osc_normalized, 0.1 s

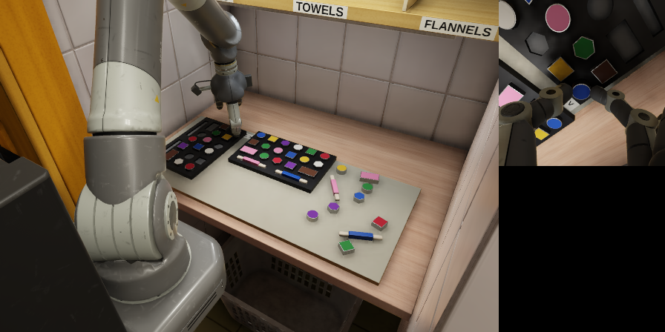R 602 216 49, 4 -4 -100, 72 69 0, 22, tips 0 -25 176, 30 119 162, 0 21 178, -30 118 163. Camera -145 -361 647, 64 45 -63, 55 -83 -4

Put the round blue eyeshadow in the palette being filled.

[0.000, 0.001, -0.004, 0.000, 0.000, 0.000, 0.90, 0.000, 0.000, 0.000, 0.000, 0.000, 0.000, 0.000, 0.000, 0.000, 0.000, 0.000, 0.000]
